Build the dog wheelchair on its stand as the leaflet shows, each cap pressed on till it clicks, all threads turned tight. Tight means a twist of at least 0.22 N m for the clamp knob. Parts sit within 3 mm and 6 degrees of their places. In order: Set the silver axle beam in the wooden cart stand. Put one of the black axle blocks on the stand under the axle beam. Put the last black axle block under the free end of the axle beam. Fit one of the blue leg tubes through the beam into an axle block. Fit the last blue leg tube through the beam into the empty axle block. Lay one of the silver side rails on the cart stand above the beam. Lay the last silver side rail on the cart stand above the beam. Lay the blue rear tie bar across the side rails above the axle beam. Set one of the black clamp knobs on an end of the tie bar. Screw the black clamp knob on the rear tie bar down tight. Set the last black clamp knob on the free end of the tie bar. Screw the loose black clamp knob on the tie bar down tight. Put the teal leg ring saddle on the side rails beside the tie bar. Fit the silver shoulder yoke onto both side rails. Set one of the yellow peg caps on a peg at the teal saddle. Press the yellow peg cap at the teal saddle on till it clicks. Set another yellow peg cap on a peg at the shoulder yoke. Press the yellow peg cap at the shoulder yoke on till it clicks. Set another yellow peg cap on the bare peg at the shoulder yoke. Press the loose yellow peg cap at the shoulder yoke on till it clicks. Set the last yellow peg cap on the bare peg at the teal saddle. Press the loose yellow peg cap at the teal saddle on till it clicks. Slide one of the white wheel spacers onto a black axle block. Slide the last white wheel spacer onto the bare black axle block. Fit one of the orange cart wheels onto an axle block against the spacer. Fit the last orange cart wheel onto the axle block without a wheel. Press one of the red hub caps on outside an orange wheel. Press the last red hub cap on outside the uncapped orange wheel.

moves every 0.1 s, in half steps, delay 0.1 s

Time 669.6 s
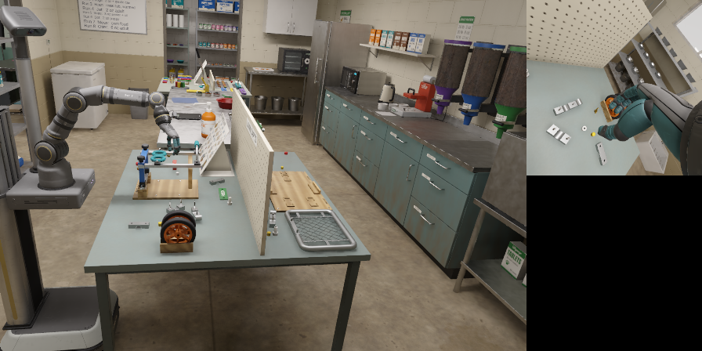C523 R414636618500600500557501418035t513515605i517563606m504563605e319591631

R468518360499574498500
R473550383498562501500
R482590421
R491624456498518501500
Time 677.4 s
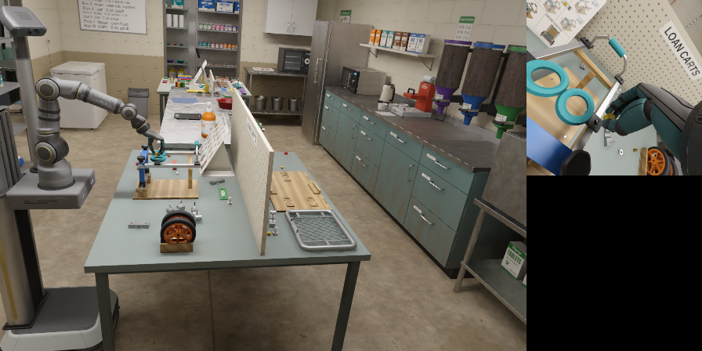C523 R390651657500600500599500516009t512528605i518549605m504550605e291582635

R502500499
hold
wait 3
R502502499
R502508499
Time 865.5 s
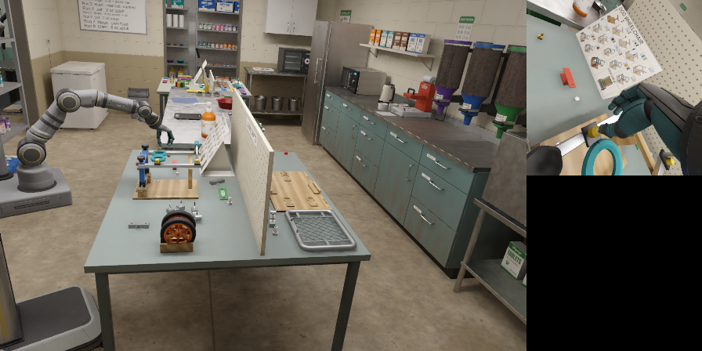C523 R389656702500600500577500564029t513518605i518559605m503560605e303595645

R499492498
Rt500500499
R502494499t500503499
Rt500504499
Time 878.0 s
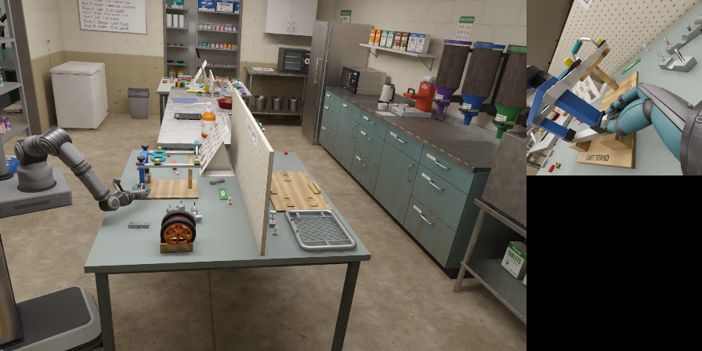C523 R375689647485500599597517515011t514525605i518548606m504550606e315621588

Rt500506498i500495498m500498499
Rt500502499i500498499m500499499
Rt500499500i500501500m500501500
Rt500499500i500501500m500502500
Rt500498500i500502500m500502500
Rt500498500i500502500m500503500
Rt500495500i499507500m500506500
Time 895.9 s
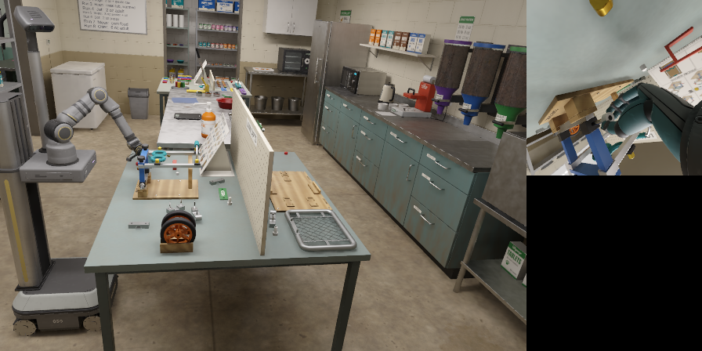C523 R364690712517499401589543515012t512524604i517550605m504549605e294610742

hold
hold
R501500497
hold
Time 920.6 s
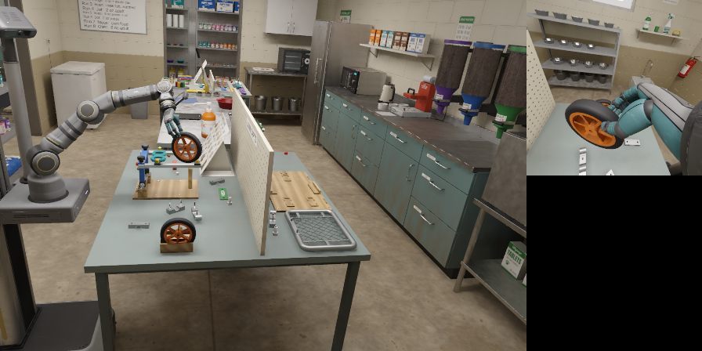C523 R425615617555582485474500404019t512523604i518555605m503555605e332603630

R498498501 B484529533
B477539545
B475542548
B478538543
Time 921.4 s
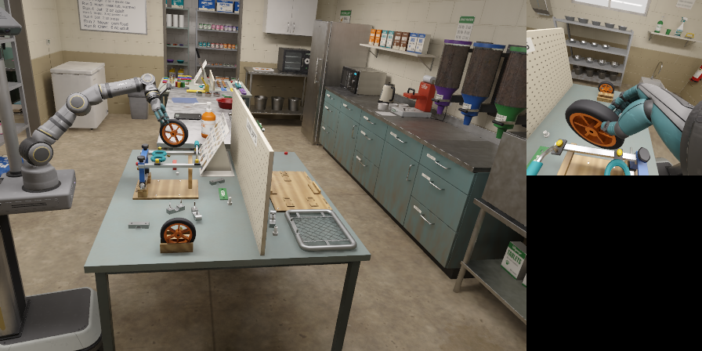C523 R402615661558581494491500400019t512523604i518555605m503555605e308602658

Rt502518494m501492497 B503540542
B503549550
B503548550
B503538540
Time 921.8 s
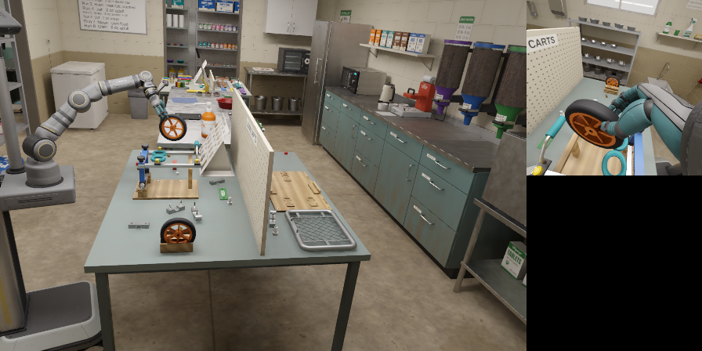C523 R394615689558582501501500400019t512523604i518555605m504555605e300602677

B502521523
hold
hold
hold
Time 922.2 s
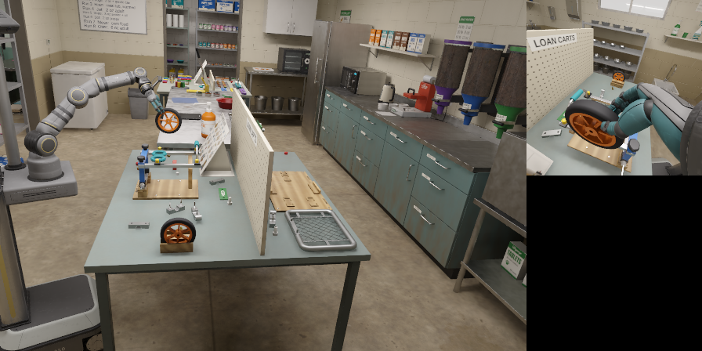C523 R386615709557582505509500400019t512523604i518555605m504555605e293602690

hold
hold
hold
hold
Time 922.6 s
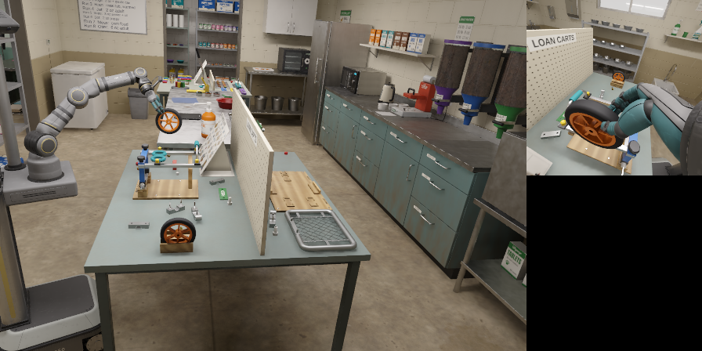C523 R386615709557582505509500400019t512523604i518555605m504555605e293602690

B495501501
B483504505
B468508510
B455511514
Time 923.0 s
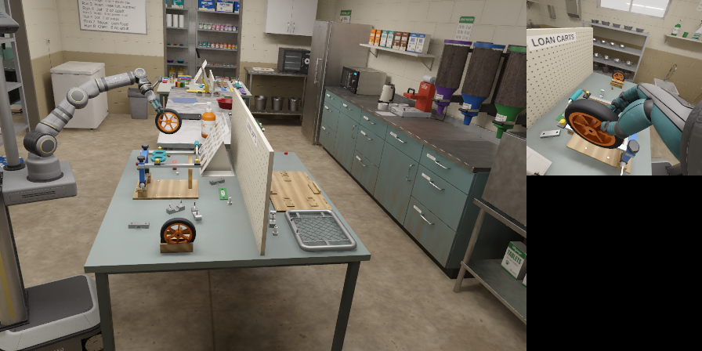C523 R382616709557582505510500400019t512523604i518555605m504555605e286602688

Rt503518494 B448512515
B448512515
B454510514
B466508511
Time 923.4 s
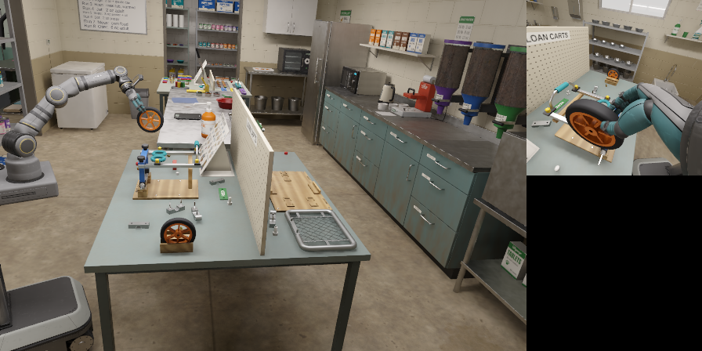C523 R357615708557582508514500401019t513523604i518555605m504555605e264602683

B482504505
hold
hold
hold
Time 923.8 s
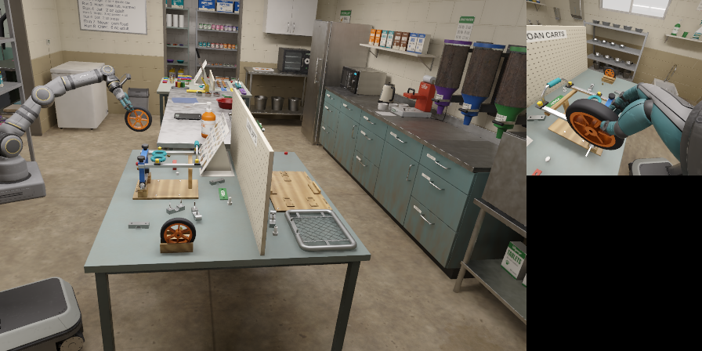C523 R349615707557582509515500401019t513523604i518555605m504555605e259603682

hold
hold
hold
R504520505
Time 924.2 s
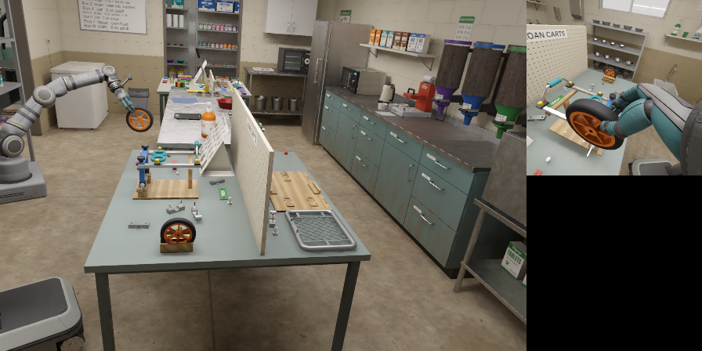C523 R350615707557582509515500401019t513523604i518555605m504555605e259602682

R508544510
R513576521
R517598525
R521616530500498500500
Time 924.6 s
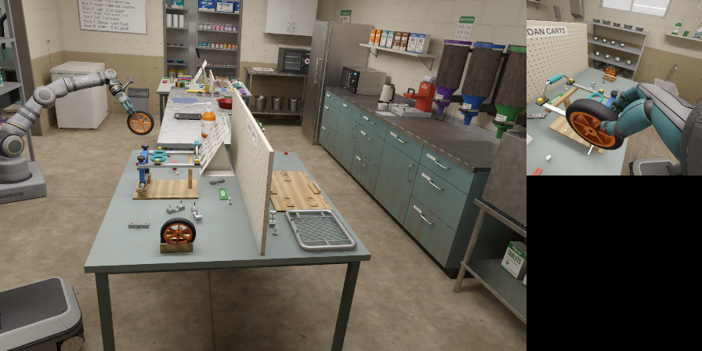C523 R351623710557582509515500401019t513523604i518555605m504555605e258604684

R522626532t501518495i500488496
R519630529
R514632524
R511634515
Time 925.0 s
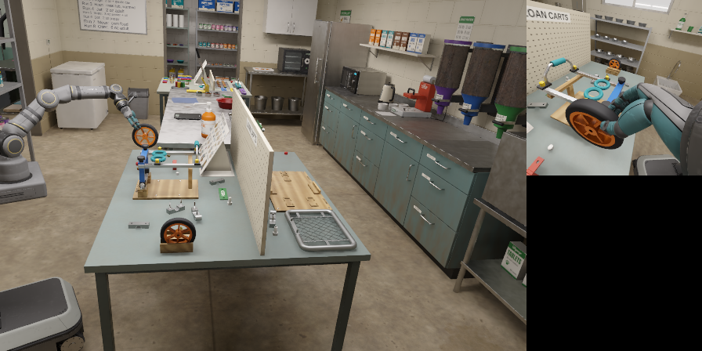C523 R355644715557582509516500401019t513523605i518554605m504554605e260610689

R506632508
R503626503
R502614499
R502590499
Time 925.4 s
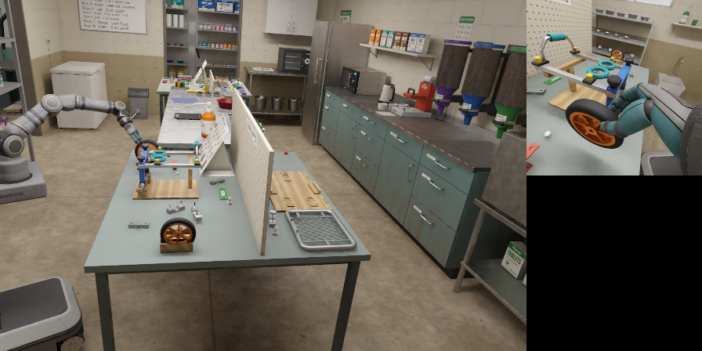C523 R356666717557582509516500401019t513523605i518554605m504554605e260616693

R499564498
R499536498
hold
hold
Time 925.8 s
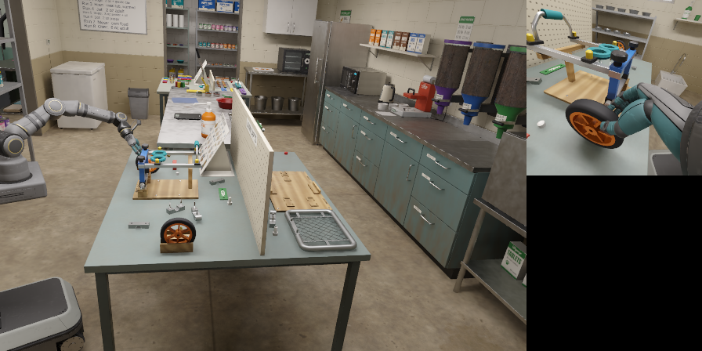C523 R356676717557582509516500401019t513523605i518554605m504554605e260619694

hold
hold
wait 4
R500498496
R501498491501498502500
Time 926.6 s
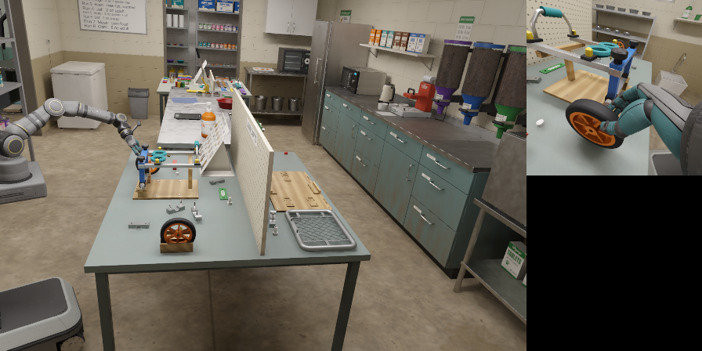C523 R356677717557582509516500401019t513523605i518554605m504554605e260619694

R501498487
R502498484503498501500
R502498484
R502498484
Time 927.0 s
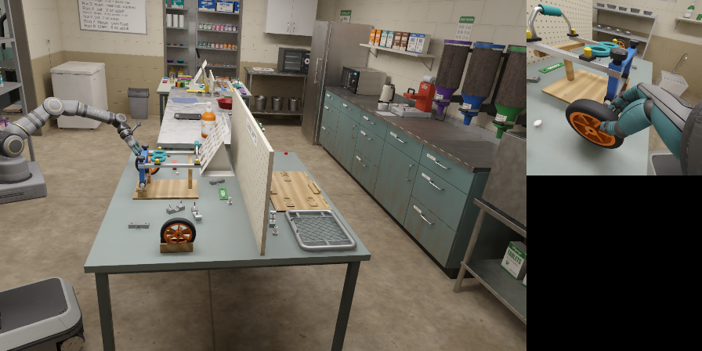C523 R356677715556582510517501401019t513523605i518554605m504554605e260618694

R502500484
R504500483
R504498483
R504498483
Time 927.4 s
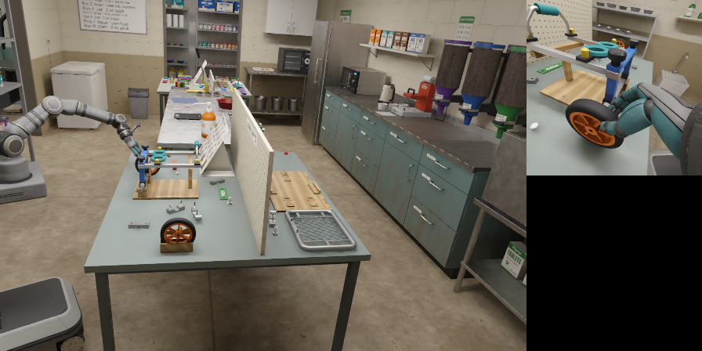C523 R356677712556582511517501401019t513523605i518554605m504554605e260616693

R502498484
R502498484
R502498484
hold
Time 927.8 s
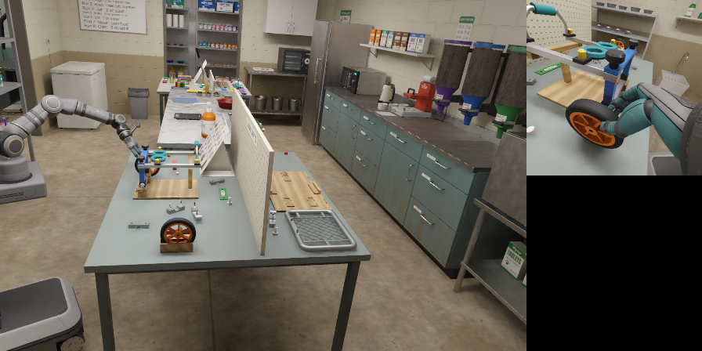C523 R357677710556582511517501401019t513523605i518554605m504554605e259615692

hold
hold
hold
hold
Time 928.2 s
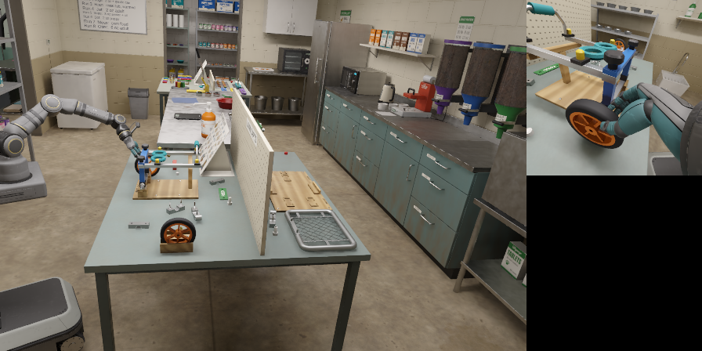C523 R357677709556582511517501401019t513523605i518554605m504554605e259614692

R503498486
R504498474
R506498467
R506498467
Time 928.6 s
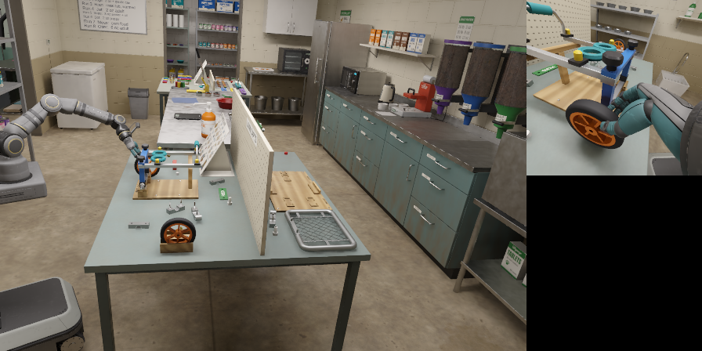C523 R357677706556582511517501401019t513523605i518554605m504554605e259613691

R503500477
hold
hold
hold
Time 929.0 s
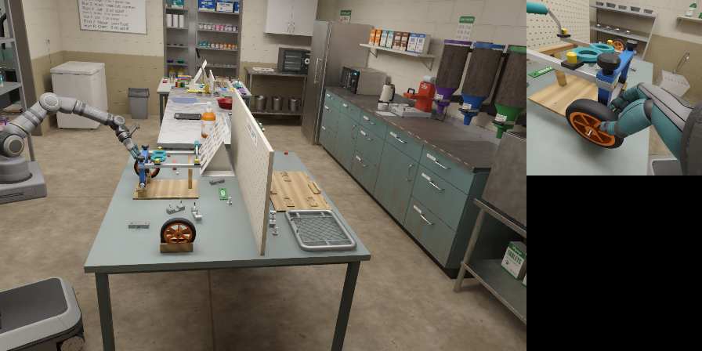C523 R358677703556582511517501401019t513523605i518554605m504554605e259612691

hold
hold
hold
hold
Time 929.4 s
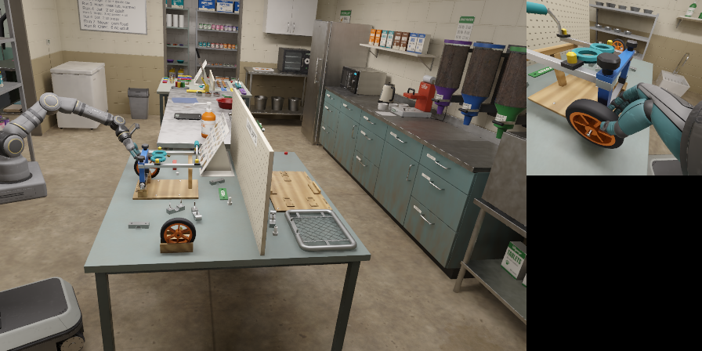C523 R358677703556582511517501401019t513523605i518554605m504554605e259612691

hold
hold
Rt501510497i499494498m500496499
Rt499500500i500499500m500499500
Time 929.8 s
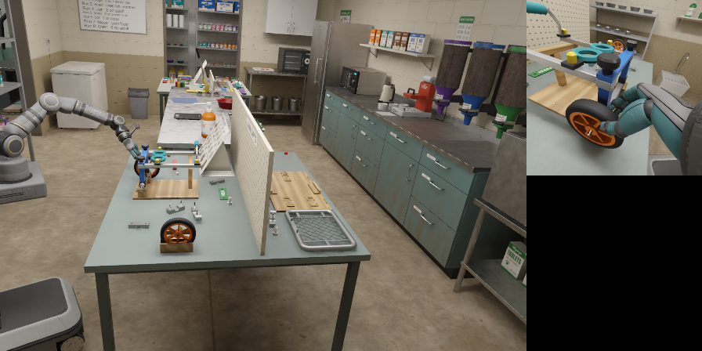C523 R358677703556582511517501401019t513523605i518554605m504554605e259612691

Rt500499500i500501500m500501500
Rt500499500i500502500m500502500
Rt500499500i500503500m500503500
Rt500498500i500503500m500503500
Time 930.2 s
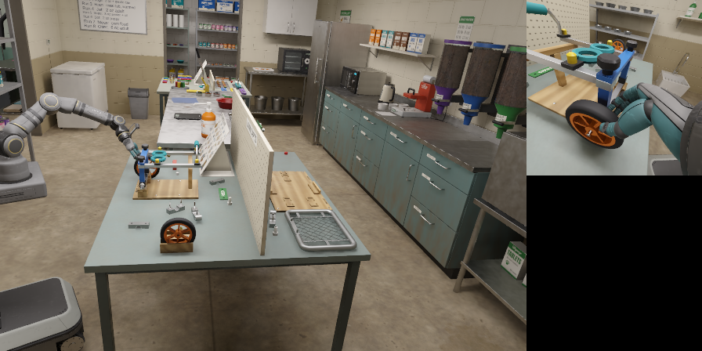C523 R358677703556582511517501401024t513520605i518557605m504557605e259612691

Rt500492500i500508500m500508500
Rt500493500
hold
hold
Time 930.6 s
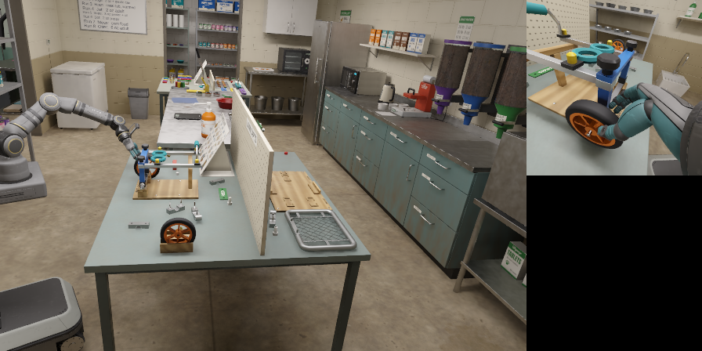C523 R358677703556582511517501401037t513514605i518564605m504564605e259612691

hold
hold
R495490498
R483474496
